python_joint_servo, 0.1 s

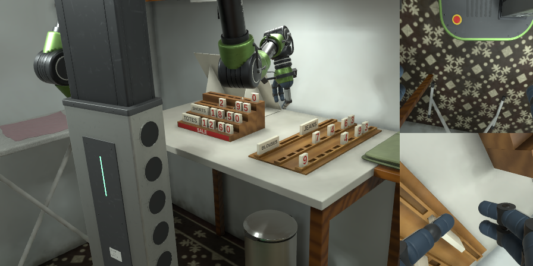R joints -9 8 95 -16 -111 -43, 546 -151 1004, 35 23 -91, 57 71 40, 26, tips 0 -22 146, 12 21 147, -12 21 147. L joints -4 -34 89 -1 -93 -1, 92 221 773, 2 -1 -100, -100 9 -3, 126, tips 0 75 145, 12 -74 147, -12 -74 147. Torso joints 816. Base. Camera -773 -784 1398, 75 58 -33, 59 -80 -7
right.servo_j([-0.160, 0.147, 1.660, -0.288, -1.945, -0.753])
right.gripper.move(0.026)
right.move_thumb(0.000, -0.022, 0.146)
right.move_index(0.012, 0.021, 0.147)
right.move_middle(-0.012, 0.021, 0.147)
left.servo_j([-0.070, -0.601, 1.553, -0.012, -1.624, -0.020])
left.gripper.move(0.126)
left.move_thumb(0.000, 0.075, 0.145)
left.move_index(0.012, -0.074, 0.147)
left.move_middle(-0.012, -0.074, 0.147)
torso.move(0.816)
base.move(0.000, 0.000, 0.000)

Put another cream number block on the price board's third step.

right.servo_j([-0.082, 0.138, 1.646, -0.442, -1.882, -1.047])
right.move_middle(-0.012, 0.020, 0.146)
left.servo_j([-0.071, -0.601, 1.553, -0.012, -1.624, -0.019])
